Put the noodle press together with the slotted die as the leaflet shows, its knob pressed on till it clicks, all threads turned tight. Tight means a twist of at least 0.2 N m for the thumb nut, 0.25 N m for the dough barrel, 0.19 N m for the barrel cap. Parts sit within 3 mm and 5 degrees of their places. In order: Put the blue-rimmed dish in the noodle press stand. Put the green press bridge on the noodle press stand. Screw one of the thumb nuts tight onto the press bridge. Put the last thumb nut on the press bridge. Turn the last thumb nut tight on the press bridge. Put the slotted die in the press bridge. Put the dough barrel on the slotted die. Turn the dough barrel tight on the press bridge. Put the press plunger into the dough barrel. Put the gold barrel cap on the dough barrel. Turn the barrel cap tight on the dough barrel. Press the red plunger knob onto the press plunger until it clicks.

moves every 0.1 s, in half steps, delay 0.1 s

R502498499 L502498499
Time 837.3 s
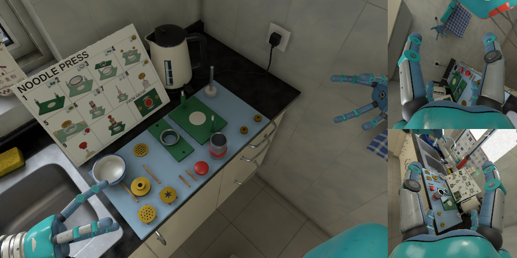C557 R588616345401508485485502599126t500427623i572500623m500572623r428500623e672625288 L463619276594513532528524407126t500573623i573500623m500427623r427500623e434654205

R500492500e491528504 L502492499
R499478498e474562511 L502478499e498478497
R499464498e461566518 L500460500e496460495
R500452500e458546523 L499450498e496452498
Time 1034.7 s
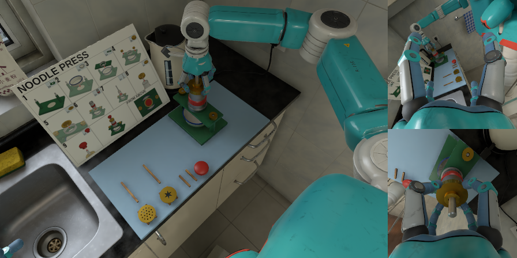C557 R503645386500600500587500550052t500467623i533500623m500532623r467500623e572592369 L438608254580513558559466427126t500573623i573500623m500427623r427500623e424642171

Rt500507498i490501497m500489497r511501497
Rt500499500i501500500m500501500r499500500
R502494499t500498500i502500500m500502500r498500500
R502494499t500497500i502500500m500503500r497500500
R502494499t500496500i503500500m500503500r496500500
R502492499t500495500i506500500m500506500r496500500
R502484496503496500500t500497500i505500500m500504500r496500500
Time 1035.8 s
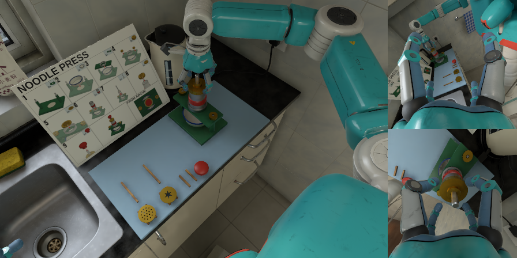C557 R503640385495600506582500558066t500460623i539500623m500539623r460500623e576590369 L438608254580513558559466427126t500573623i573500623m500427623r427500623e424642171

R508494440538460525500t500502500i498500500m500498500r502500500
R508516425536454519500t500506500i492500499m500491499r509500499
R507536414531448509500t500501501i500500501m500500501r500500501
R506550409523446498500t500504500i495500500m500495500r505500500e500516500
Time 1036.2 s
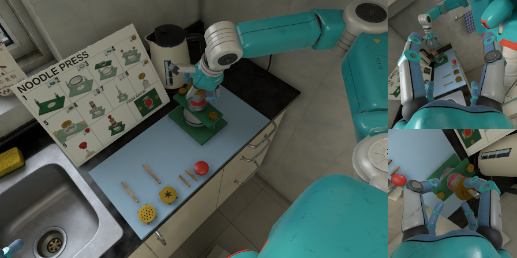C557 R504638375476593527565495576060t500463623i536500622m500536623r464500622e588588367 L438608254580513558559466427126t500573623i573500623m500427623r427500623e424642171

R506556412512448489500t500500501i502500501m500502501r498500501
R505560418501450477500
R504562423494450467500i501500500m500502500r499500500
R503564432486454463500
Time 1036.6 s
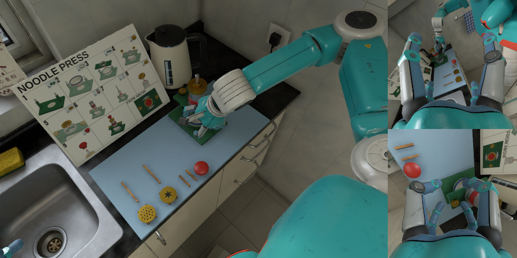C557 R504650355469591528530481594055t500465623i534500623m500533623r466500623e585593368 L438608254580513558559466427126t500573623i573500623m500427623r427500623e424643171

R502564442482460461500t500501499i499500500m500499500r501500500
R501564453481464464500
R500562463481470470500
R502552476485480479500
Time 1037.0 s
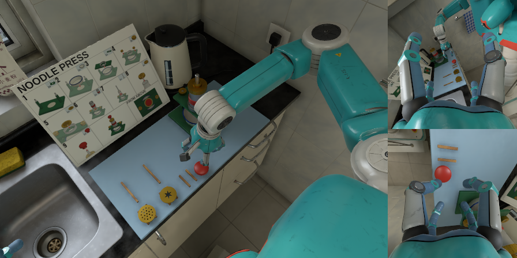C557 R505667340491599508490491599055t500466623i534500623m500534623r466500623e572601368 L438608254580513558559466427126t500573623i573500623m500427623r427500623e424643171

R502536489493488490500
R501518494
R502504499500498500500
hold
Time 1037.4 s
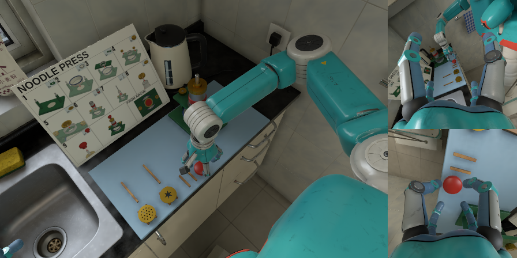C557 R505676336500600500479500598054t500466623i534500623m500534623r466500623e567606367 L438608254580513558559466427126t500573623i573500623m500427623r427500623e424643171

hold
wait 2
R499506498
R498514497
R498522497
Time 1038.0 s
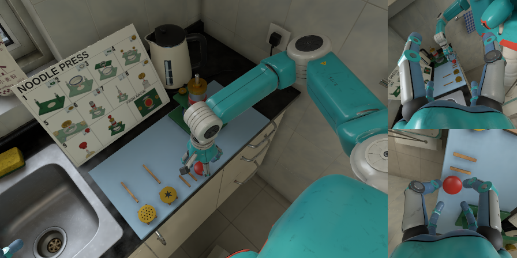C557 R505676337500600500478500598054t500466623i534500623m500534623r466500623e567607367 L438608254580513558559466427126t500573623i573500623m500427623r427500623e424643171

R499526498
R502526499
R502520499t500504500i496500500m500495500r504500500
R499512498i495500500r505500500
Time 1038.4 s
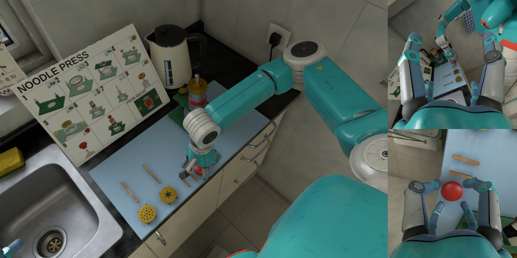C557 R505681336500600500478500598054t500466623i534500623m500534623r466500623e566610366 L438608254580513558559466427126t500573623i573500623m500427623r427500623e424643171

R499506498t500504500i495500500m500494500
Rt500504500i495500500m500494500r505500500
R503498500t500504500i495500500m500494500r505500500
Rt500504500i495500500m500494500r505500500
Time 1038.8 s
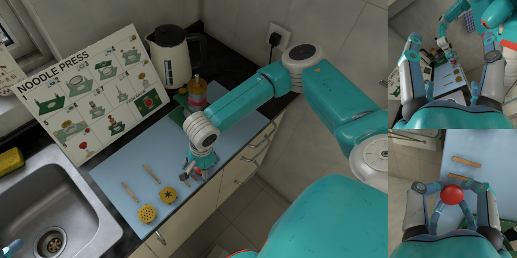C557 R504684336500600500478500598044t500471623i529500623m500528623r471500623e566611366 L438608254580513558559466427126t500573623i573500623m500427623r427500623e424643171

Rt500499500i498500500m500499499r500500499
R502498499t500511496i484500493m500482492r517500493
Rt500523489i469500482m500467481r532500482
Rt500531482i460500471m500459470r541500472
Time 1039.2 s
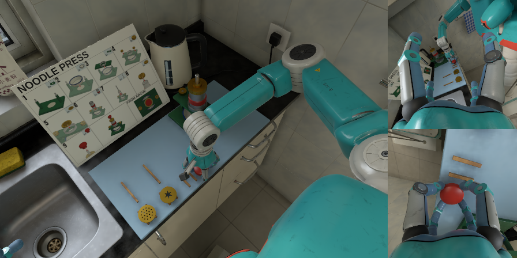C557 R505684336500600500478500598040t500472623i526500623m500526623r473500623e566611366 L438608254580513558559466427126t500573623i573500623m500427623r427500623e424643171

R502500499t500529483i461500473m500460472r540500473
hold
Ri462500474
hold
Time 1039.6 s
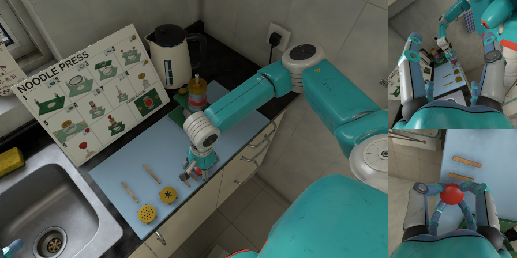C557 R505685336500600500478500598037t500474622i525500622m500524622r474500622e566611366 L438608254580513558559466427126t500573623i573500623m500427623r427500623e424643171

hold
R501484502
R500468510e504476505
R499448533e511456509
R498432556500500500500e523448511
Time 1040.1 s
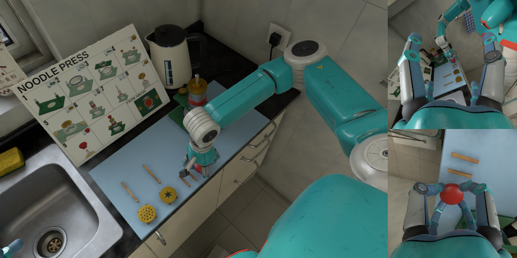C557 R505680338500600500478500598037t500474622i525500622m500524622r474500622e567609367 L438608254580513558559466427126t500573623i573500623m500427623r427500623e424642171

R497418568
R498408573
R499402570
R498400563
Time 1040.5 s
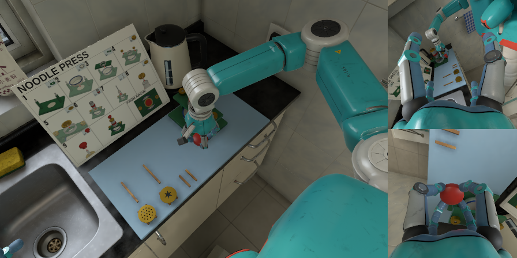C557 R504662353500600500478500598037t500474622i525500622m500524622r474500622e572597368 L438608254580513558559466427126t500573623i573500623m500427623r427500623e424642171

R499396560
R499396560500500497500
R498398563
R497404568
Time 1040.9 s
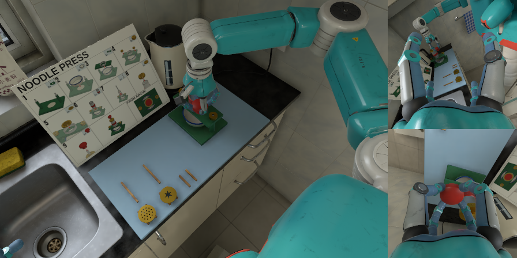C557 R504640367500600500478500598037t500474622i525500622m500524622r474500622e575587368 L438608254580513558559466427126t500573623i573500623m500427623r427500623e424642171

R498422576
R498444576
R498476558
R499500536
